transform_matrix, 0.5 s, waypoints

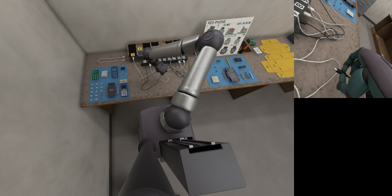R 481 -39 87, -1 0 -100, -28 -96 0, 0, tips 18 36 106, 19 54 107, 7 45 63, -10 43 56, -22 42 51. Base. Camera -2 146 793, 36 -5 -93, -13 -99 0
matrix: 0.960 -0.279 -0.006 0.481 -0.279 -0.960 0.005 -0.039 -0.007 -0.003 -1.000 0.087; gripper: 0.000; thumb: 0.018 0.036 0.106; index: 0.019 0.054 0.107; middle: 0.007 0.045 0.063; ring: -0.010 0.043 0.056; little: -0.022 0.042 0.051
base: 0.000 0.000 0.000

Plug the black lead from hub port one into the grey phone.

matrix: 0.999 0.051 -0.004 0.603 0.051 -0.999 -0.002 0.101 -0.004 0.002 -1.000 0.088; thumb: 0.019 0.044 0.102; index: 0.020 0.045 0.102; ring: -0.011 0.043 0.055
